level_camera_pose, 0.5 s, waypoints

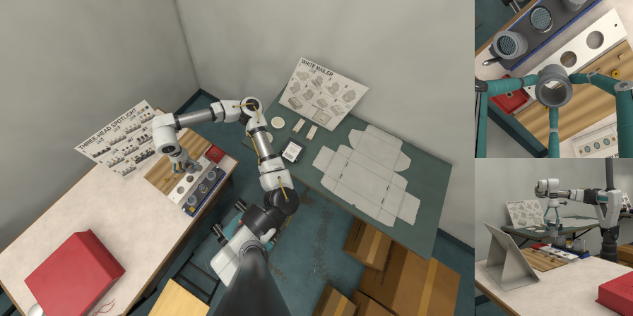R -258 801 261, -1 100 0, -98 -1 21, 49, tips 0 -31 198, 27 15 199, -27 15 199. Base. Camera 987, 0 93 36, 100 0 0
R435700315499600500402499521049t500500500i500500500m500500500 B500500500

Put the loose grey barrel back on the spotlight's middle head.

R450701291500600500401500487034t500519495i475485492m526485492 B500500499
